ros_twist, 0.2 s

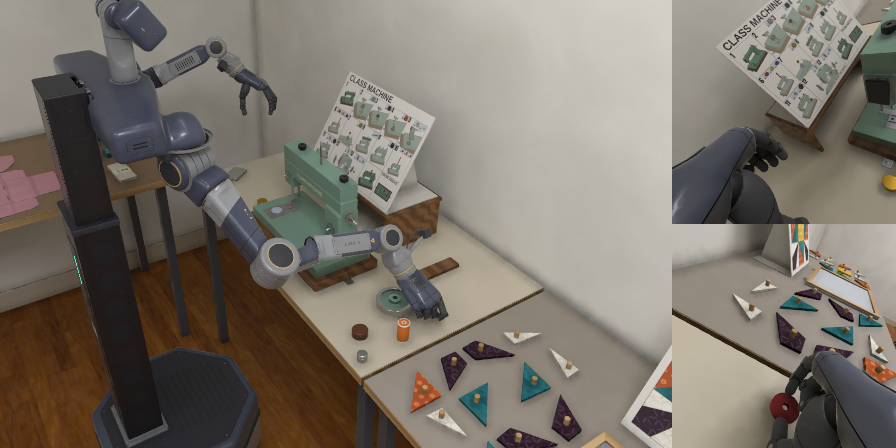R 550 -560 806, 28 2 -96, 5 -100 0, 16, tips 16 25 107, 17 68 108, 6 44 65, -10 42 58, -22 41 52. L 504 299 1051, -3 -11 -99, -86 50 -3, 69, tips 15 -5 124, 21 -89 126, 4 -89 126, -13 -89 122, -27 -89 109. Base. Camera -303 -1429 1879, 45 70 -56, 84 -54 1

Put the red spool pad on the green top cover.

right_twist: {linear: {x: -0.019, y: 0.103, z: 0.156}, angular: {x: 0.01, y: -0.06, z: 0.54}}
right_gripper: {position: 0.002}
right_thumb: {thumb_x: 0.000, thumb_y: 0.000, thumb_z: 0.000}
right_index: {index_x: 0.000, index_y: 0.000, index_z: 0.000}
right_middle: {middle_x: 0.000, middle_y: 0.000, middle_z: 0.000}
right_ring: {ring_x: 0.000, ring_y: 0.000, ring_z: 0.000}
right_little: {little_x: 0.000, little_y: 0.000, little_z: 0.000}
left_twist: {linear: {x: 0.000, y: 0.000, z: 0.000}, angular: {x: 0.00, y: 0.00, z: 0.00}}
left_gripper: {position: 0.069}
left_thumb: {thumb_x: 0.000, thumb_y: 0.000, thumb_z: 0.000}
left_index: {index_x: 0.000, index_y: 0.000, index_z: 0.000}
left_middle: {middle_x: 0.000, middle_y: 0.000, middle_z: 0.000}
left_ring: {ring_x: 0.000, ring_y: 0.000, ring_z: 0.000}
left_little: {little_x: 0.000, little_y: 0.000, little_z: 0.000}
cmd_vel: {linear: {x: 0.000, y: 0.000}, angular: {z: 0.00}}
